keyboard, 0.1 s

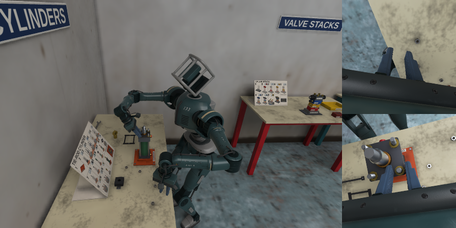R -170 741 1047, 54 84 5, 10 0 -100, 25. L 8 814 662, 0 100 0, -91 0 41, 25. Base. Camera 967, 2 48 88, 100 -5 0

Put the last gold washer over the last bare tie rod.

R> a1 r13 w1 L> a9 f4 w15 q5 z8
